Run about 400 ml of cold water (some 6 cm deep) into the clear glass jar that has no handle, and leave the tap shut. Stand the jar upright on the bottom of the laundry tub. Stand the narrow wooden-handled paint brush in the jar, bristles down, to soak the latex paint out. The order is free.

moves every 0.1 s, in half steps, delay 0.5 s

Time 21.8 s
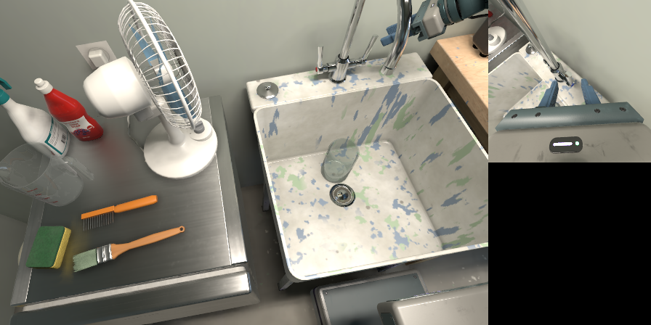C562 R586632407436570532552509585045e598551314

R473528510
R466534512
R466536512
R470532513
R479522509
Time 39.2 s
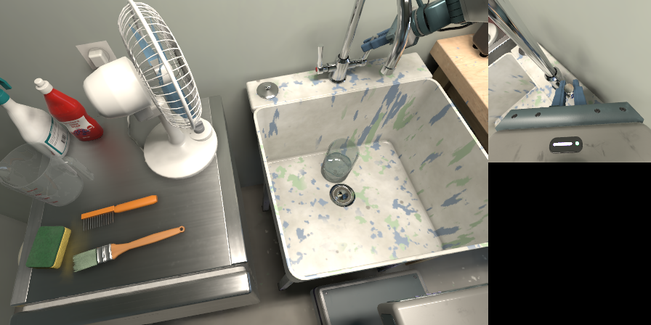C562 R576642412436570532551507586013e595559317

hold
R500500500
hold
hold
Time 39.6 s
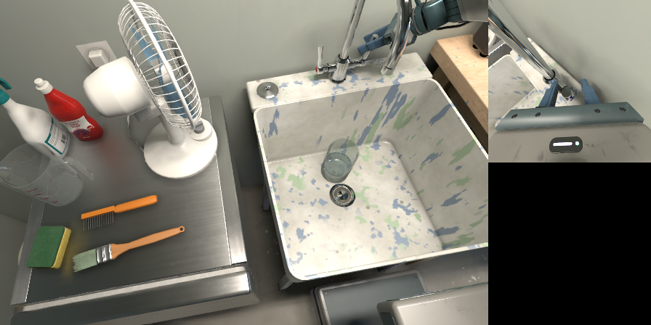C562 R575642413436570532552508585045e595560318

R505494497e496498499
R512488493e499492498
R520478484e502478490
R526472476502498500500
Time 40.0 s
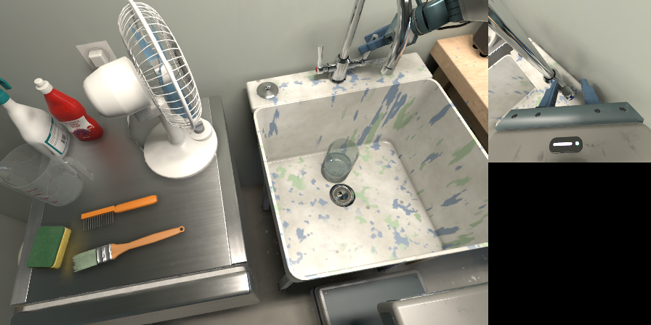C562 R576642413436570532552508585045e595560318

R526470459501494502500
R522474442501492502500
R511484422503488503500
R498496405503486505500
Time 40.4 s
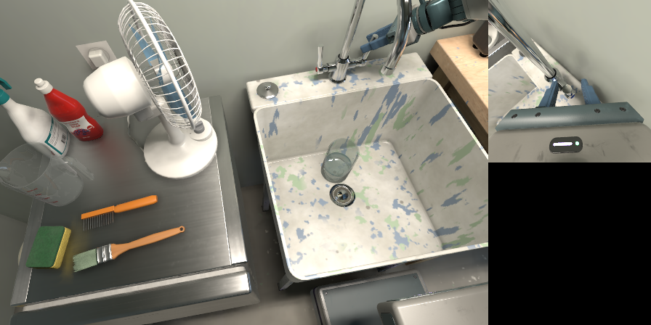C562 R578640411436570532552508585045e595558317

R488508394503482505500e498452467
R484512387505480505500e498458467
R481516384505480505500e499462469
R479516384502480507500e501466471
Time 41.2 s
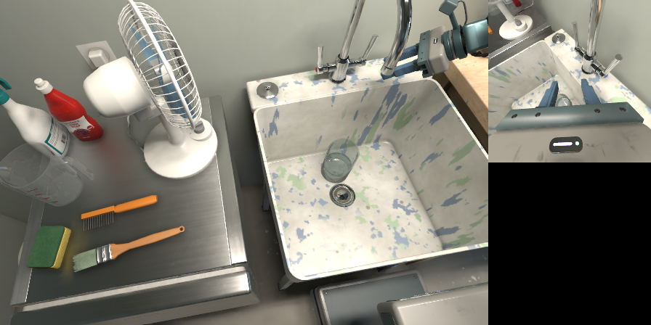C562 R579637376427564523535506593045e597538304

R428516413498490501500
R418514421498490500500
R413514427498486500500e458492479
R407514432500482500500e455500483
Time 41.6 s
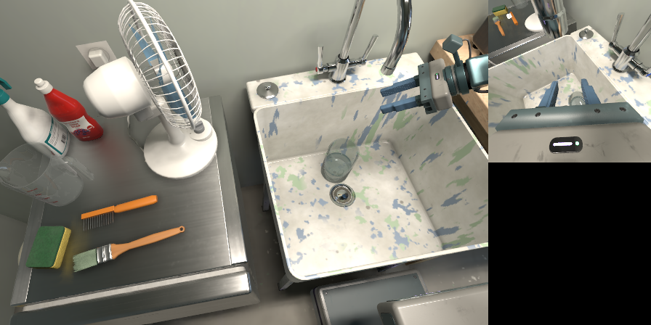C562 R571640354422561516523505597045e596531298

R402516437502478500500e453506489
R401514443502474500500
R397512448502474500500
R394512454501476502500
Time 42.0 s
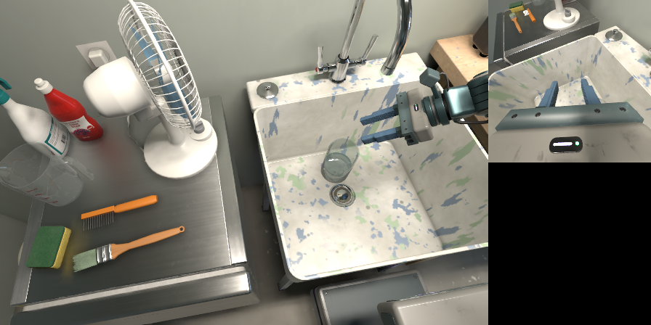C562 R555643337421561509515505599045e590528293

R391510457503480503500
R393510458501486502500
R393508458501490502500e447514481
R393508458501492502500
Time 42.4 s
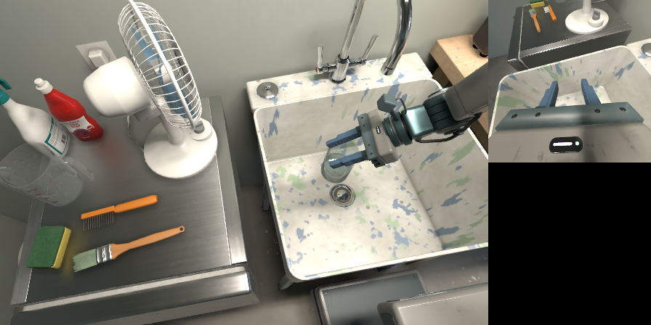C562 R533646325421561496498504600045e580530291

R391506457501492502500
R392506460501494502500
R394506460500494502500
R392508460500494502500
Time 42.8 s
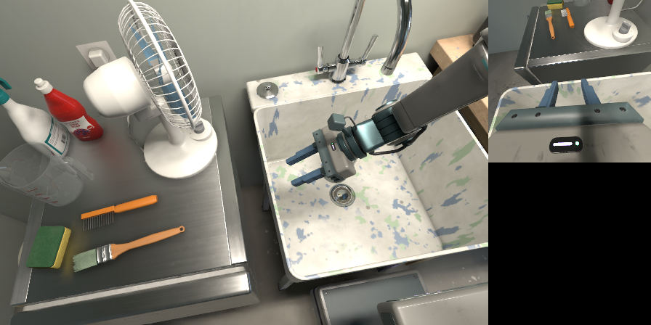C562 R511648316421559487486503599045e570533289

R392508460502494500500e447528479
R393506458501492502500e448530477
R397506459501492502500e451532480
R402506464501494502500e455534483
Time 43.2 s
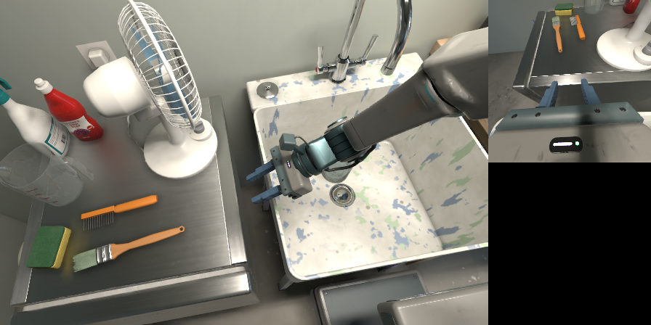C562 R487650307421558483481502598045e560537285

R415504469501496502500e461530482
R432504473500496502500
R455504481
R472500489500498500500
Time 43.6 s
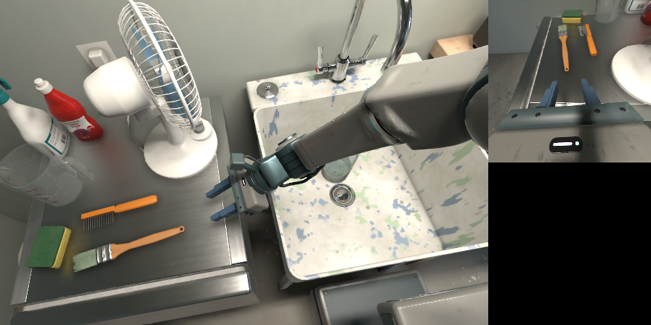C562 R462652298421558479474501597045e549544281

R487500495
R496500499502500500500
hold
hold
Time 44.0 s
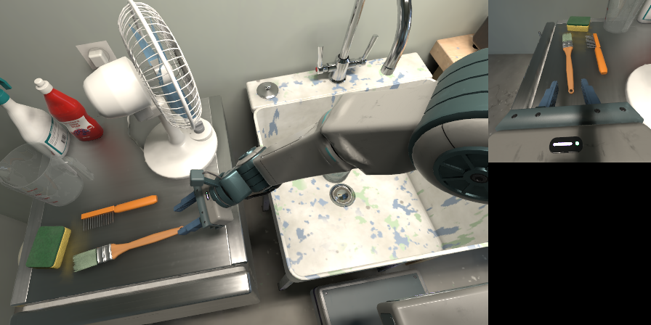C562 R450653294421557477472501596045e542550278

hold
hold
R494506499
R488514497
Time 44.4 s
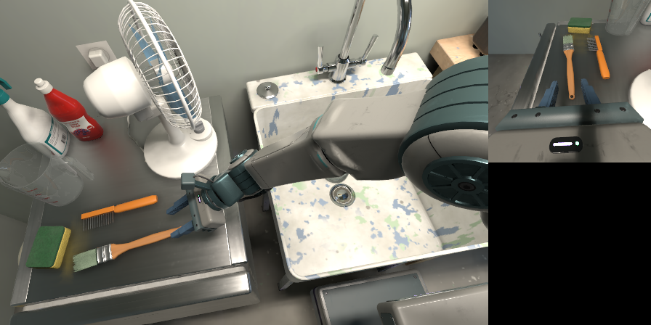C562 R448653293421557477472500596045e541550278

R477530494
R469540492
R465544492
R467542490
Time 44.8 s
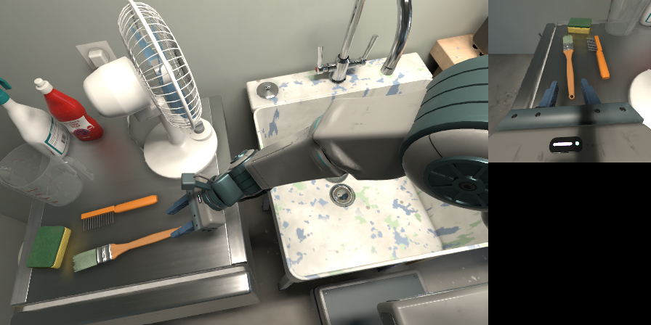C562 R447654293421557477472500596045e541551278

R473536491
R479526493
R487518495
R492510498
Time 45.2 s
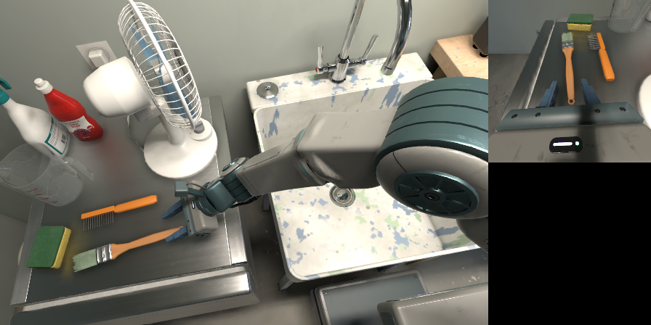C562 R441661292421557477472500596045e537559279

R496506499
R496506499498500500460
R496506499498498500460
R499506498500498500463
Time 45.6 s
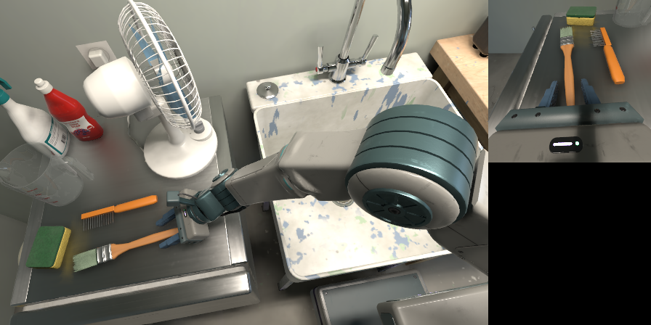C562 R437667290421557477472500596045e533565279

hold
R501506496499500498500
hold
R500506498
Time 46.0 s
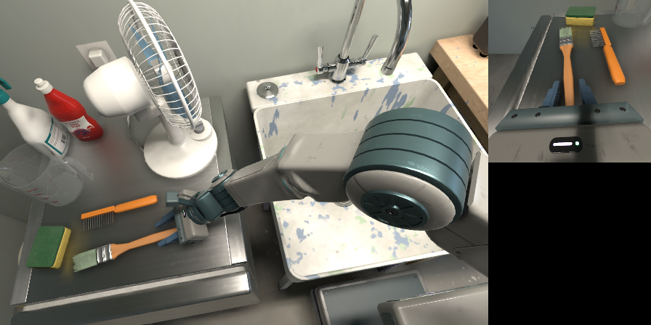C562 R436667291421557477472499596018e533566279

hold
hold
hold
hold
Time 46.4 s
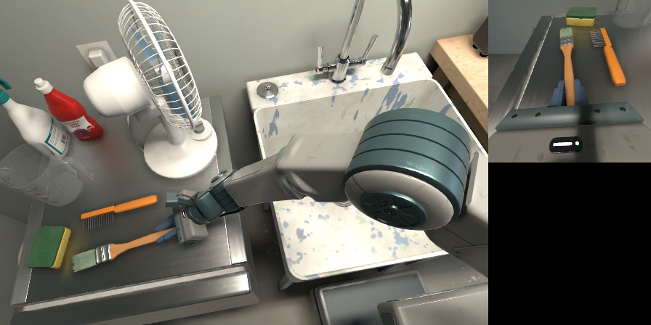C562 R436667290421557477472500596018e533566279

R504502499503498497500
R508496500507498496500
R516484502512500493500
R522472503519500490500
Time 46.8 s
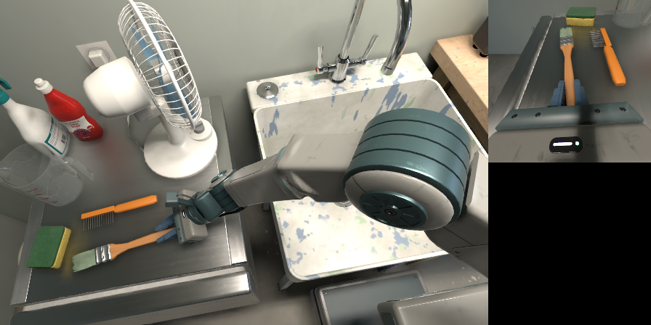C562 R436667290421557477472500596018e533566279

R528460505526498488500e510438459
R535454507530496485500
R543450510533496483500
R551450512535494482500
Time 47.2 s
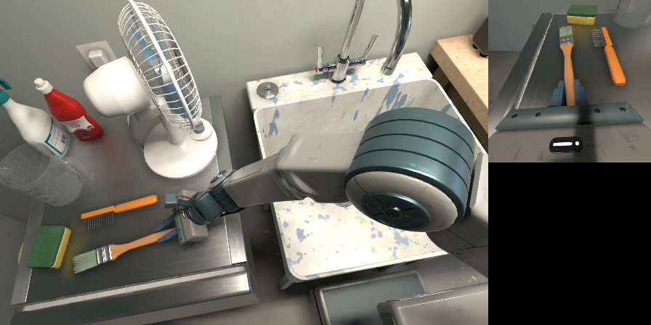C562 R438666290423560479471496596018e534563277

R554450513535494482500
R558450514533492481500
R564450515533490481500
R568452516533490481500
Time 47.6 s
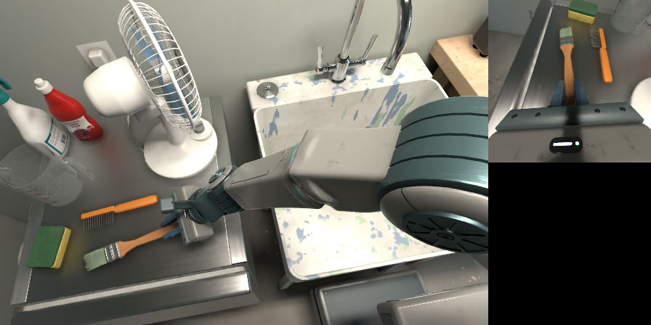C562 R445657292430571491468480592018e537549268

R570452517533488481500
R571450521531488481500
R569448529533488481500
R565444538535488484500
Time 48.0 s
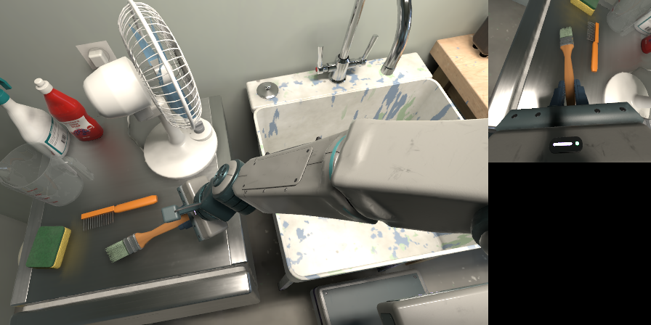C562 R457646295441580506458462583018e544535259

R558440549534490486500
R552436558536492488500
R546434565538492489500
R545432570537492490500
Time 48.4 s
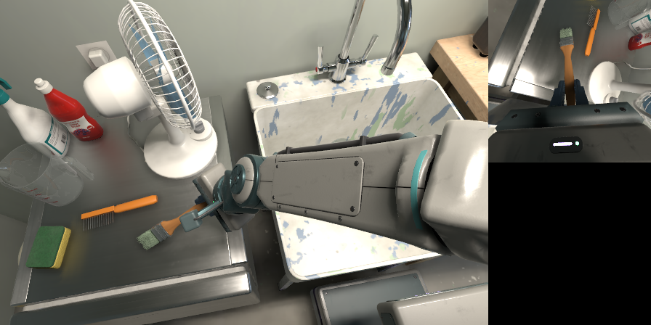C562 R472635300450584521446451568018e551525246

R552440572533494490500
R561448570532496487500
R572460569530498485500
R583470567527502482500
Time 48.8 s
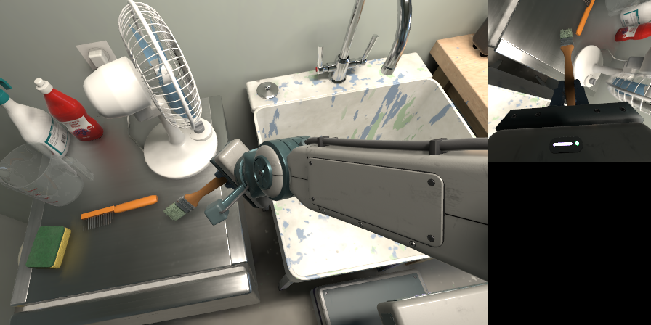C562 R483622311456581540436441549018e556520237

R595478568526504479500
R599486565524506479500
R600492563522506478500
R598496561520506476500
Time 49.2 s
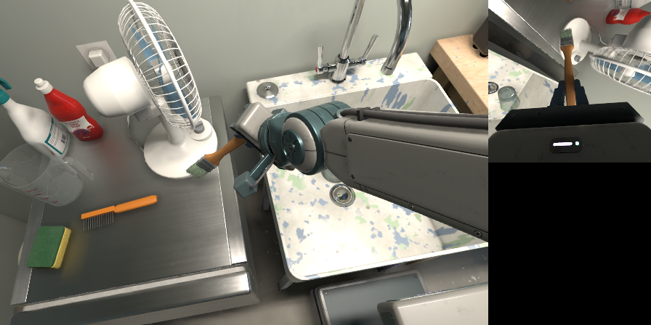C562 R496611325462573556429438532018e560517234

R594512547519506474500
R587530531515506473500
R579552515509508471500
R575570504504508468500
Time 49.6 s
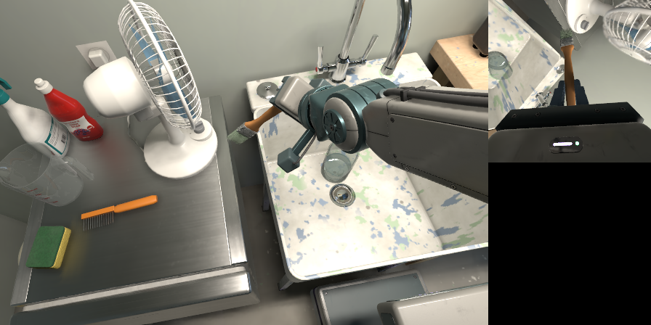C562 R516607339475568569421445525018e561517232

R570586492502508466500
R567594485500508465500
R564594483500508467500
R562590482499508469500
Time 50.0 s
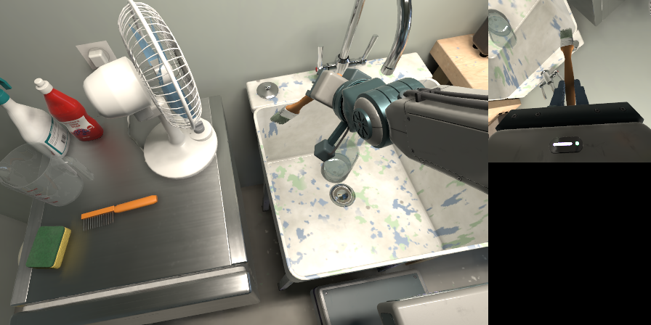C562 R535613346491564577412459523018e554521233

R553578484498508473500
R542562488499506477500
R529542491500504484500
R518526492500502490500
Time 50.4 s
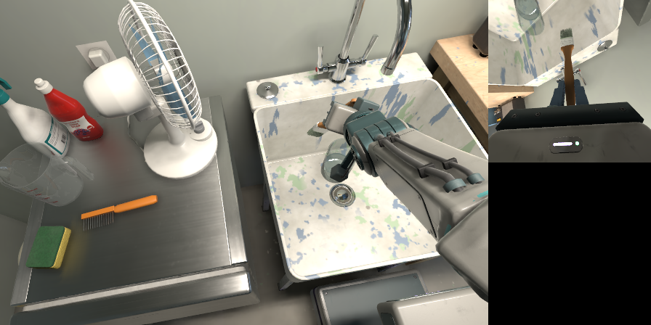C562 R549632344511563577406482528018e537536232

R509512496
hold
hold
hold
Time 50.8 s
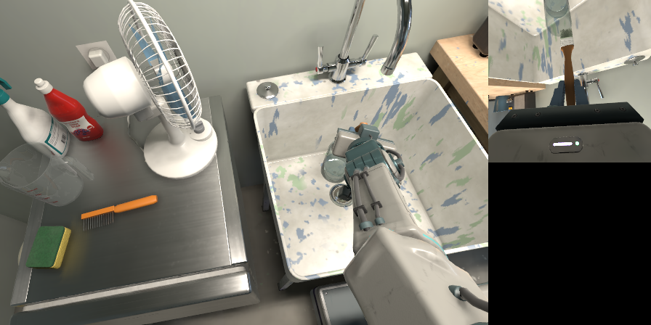C562 R559646341525560576405499533018e526553231

R503508505
R507520514
R515540524
R518558529498500500500
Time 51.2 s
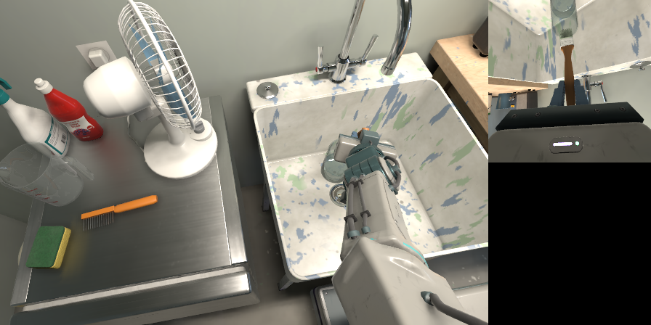C562 R560647341526560576406500533018e525555231

R516572527500500500500
R509580521502500499500
R507584514504500499500
R503586511504500499500
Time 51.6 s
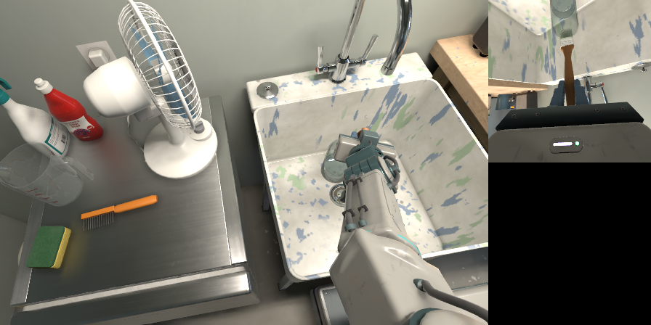C562 R562653344526560576406500533018e524557236

R506586510504500499500
R504584509504500499500
R504576509504500499500
R504566509
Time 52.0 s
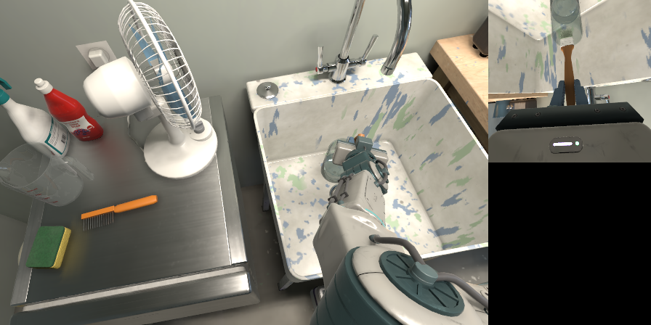C562 R564667348527558577406500533018e520571247

R502552507
R502538507
R501526504
R501516502
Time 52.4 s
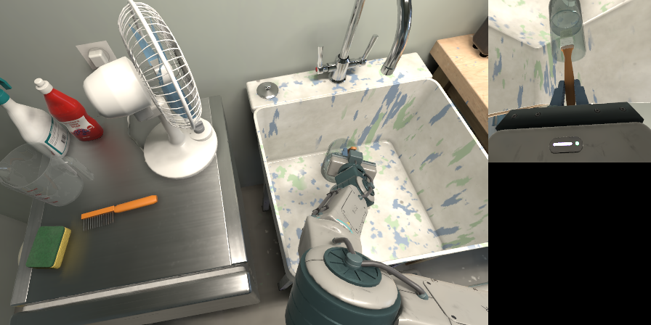C562 R565685350528555579406500533018e516590250

hold
hold
R500504502
hold
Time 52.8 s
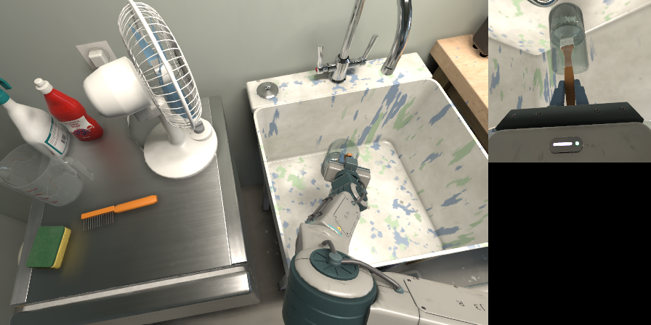C562 R565694352528555579406500533018e516599252

R500504502498500500540
R500504502498500500540
R501502502500500500527
R500498500
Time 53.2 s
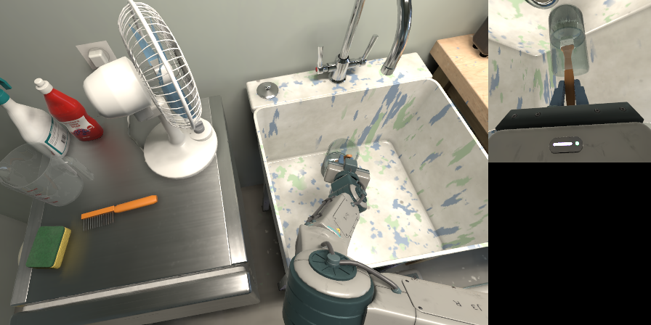C562 R565694351528555579406500533018e516600252

hold
R497492495
R497482487
R494468476
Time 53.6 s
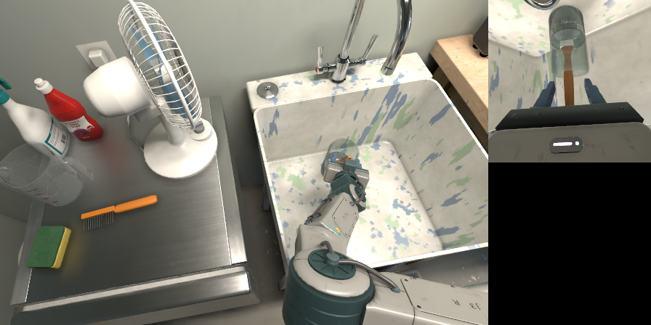C562 R565695352528555579406500533060e516600252

R490456467
R485440459
R485430453
R485420451
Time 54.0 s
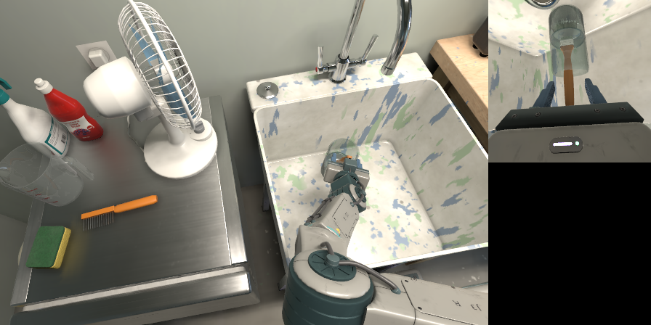C562 R565693351528555579406500533060e516598251

R485412453
R486414457
R489424462
R492444473
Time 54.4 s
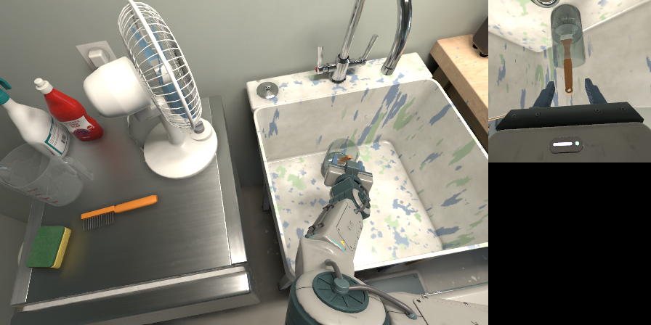C562 R562681342527555579406500533060e515587241

R496464485
R497484495
hold
R500500500
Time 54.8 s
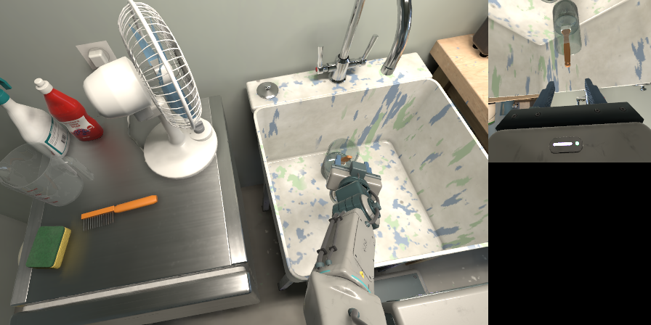C562 R559664333527555579406500533060e518573225

hold
hold
hold
hold
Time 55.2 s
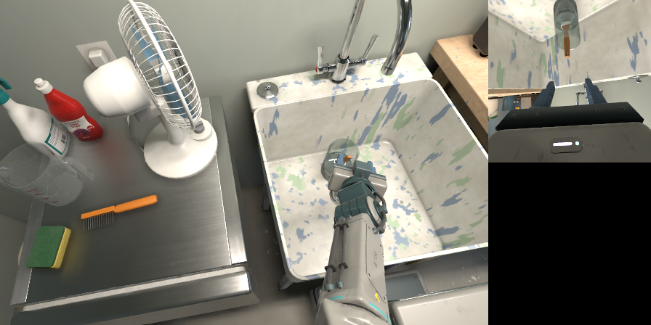C562 R558659331528555579406500533060e519570221

hold
hold
hold
hold
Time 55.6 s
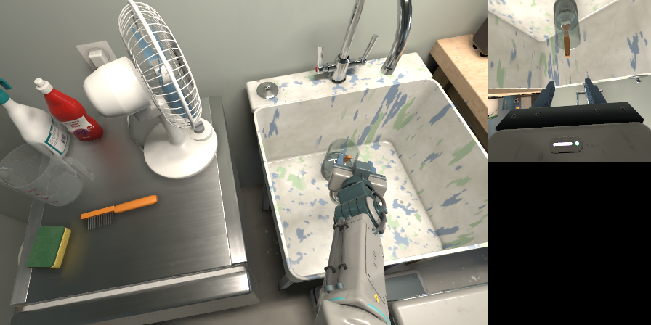C562 R558659331528555579406500533060e519570220

hold
hold
hold
hold
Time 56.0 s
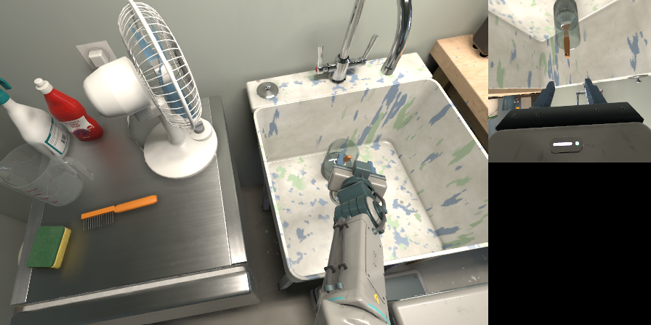C562 R558659331528555579406500533060e519570220

hold
hold
hold
hold
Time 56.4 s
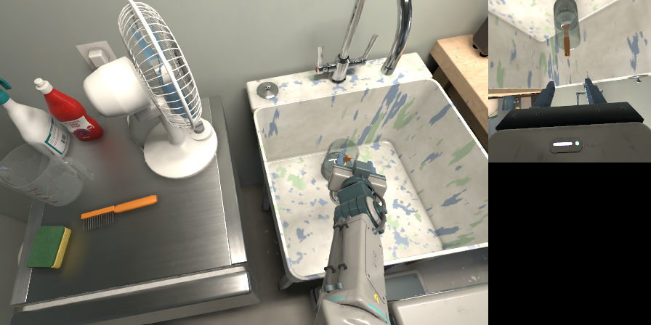C562 R558659331528555579406500533060e519570220

done
